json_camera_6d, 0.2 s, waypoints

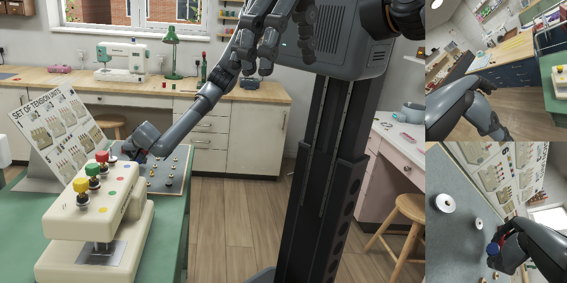R -273 64 1202, 16 57 81, -83 -37 43, 13, tips 17 25 123, 25 65 124, 6 44 64, -13 41 57. L 80 -101 385, -6 92 40, 78 -20 59, 96, tips 17 13 122, 29 -106 123, 6 -107 125, -18 -107 121. Camera 597, 6 -92 -40
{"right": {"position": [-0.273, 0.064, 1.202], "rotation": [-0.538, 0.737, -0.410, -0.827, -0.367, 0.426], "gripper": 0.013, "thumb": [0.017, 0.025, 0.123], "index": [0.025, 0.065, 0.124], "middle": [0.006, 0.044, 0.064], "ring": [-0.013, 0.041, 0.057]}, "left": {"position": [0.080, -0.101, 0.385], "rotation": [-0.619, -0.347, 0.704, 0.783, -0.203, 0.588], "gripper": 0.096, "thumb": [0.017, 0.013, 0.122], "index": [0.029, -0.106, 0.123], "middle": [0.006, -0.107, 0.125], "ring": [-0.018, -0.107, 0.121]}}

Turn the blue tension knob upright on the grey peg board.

{"right": {"position": [-0.275, 0.062, 1.204], "rotation": [-0.560, 0.641, -0.525, -0.822, -0.349, 0.451], "gripper": 0.000, "thumb": [0.019, 0.035, 0.121], "index": [0.024, 0.056, 0.122], "middle": [0.006, 0.045, 0.064], "ring": [-0.013, 0.041, 0.057]}, "left": {"position": [0.079, -0.101, 0.385], "rotation": [-0.619, -0.347, 0.705, 0.783, -0.203, 0.587], "gripper": 0.096, "thumb": [0.017, 0.013, 0.122], "index": [0.029, -0.106, 0.123], "middle": [0.006, -0.107, 0.125], "ring": [-0.018, -0.107, 0.121]}}
